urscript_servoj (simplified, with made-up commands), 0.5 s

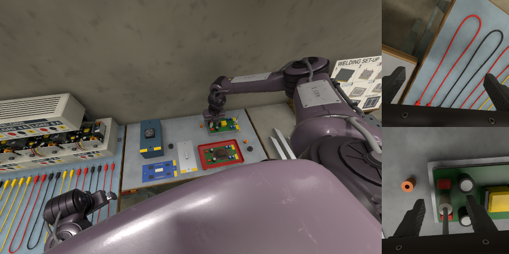R joints 78 48 -114 78 -56 -2 -45, 489 -321 51, 0 0 -100, -22 -97 0, 57. L joints -40 11 2 137 11 -92 5, 278 289 132, 10 15 -98, -18 97 13, 110. Torso joints 870. Base. Camera 118 -28 746, 49 -21 -85, -39 -92 0
right: servoj([1.3595, 0.8312, -1.9951, 1.3669, -0.9734, -0.0280, -0.7857])
right: rq_move(123)
left: servoj([-0.6989, 0.1966, 0.0329, 2.3963, 0.1945, -1.6025, 0.0911])
left: rq_move(0)
set_torso([0.870])
set_base([0.000, 0.000, 0.0000])

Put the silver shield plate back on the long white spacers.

right: servoj([1.4546, 0.9022, -1.9588, 1.4832, -1.0859, -0.0312, -0.7564])
set_base([0.000, 0.000, 0.0003])
